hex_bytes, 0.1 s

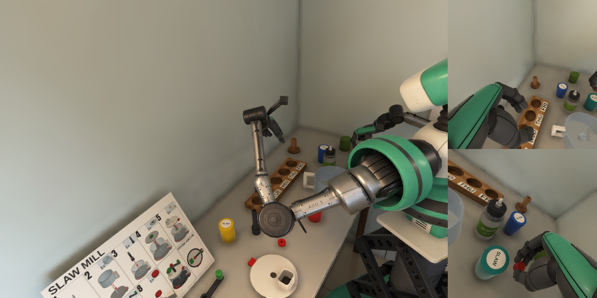R 535 723 1010, -4 100 -2, -67 -1 74, 10, tips 15 34 124, 24 57 125, 6 60 125, -10 41 57, -22 41 52. L 149 527 875, 49 87 5, 9 1 -100, 34, tips 15 -23 124, 24 -71 125, 6 -71 125, -10 -40 66, -22 -39 60. Base. Camera 1692, -8 53 84, 99 14 0

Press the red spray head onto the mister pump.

86E8507137FE8007DCFFF800800800800800800800800800800800800800800800800800800800800800A68800800800800800800800800800800800800800800800800800800
